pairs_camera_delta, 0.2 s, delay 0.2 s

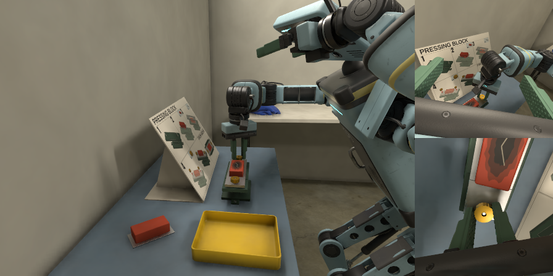R 111 63 913, 3 95 30, -96 12 -27, 25. L 173 -204 617, -53 1 85, 84 -16 52, 110. Base. Camera 1229, -3 -95 -30

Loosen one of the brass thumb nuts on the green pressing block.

R: position x=-1 y=-1 z=+3 rotation rx=-1.3 ry=-48.6 rz=-15.1 grip=-6 | L: position x=+0 y=+0 z=+1 | base forward=+0 left=+0 turn_left=+0.0
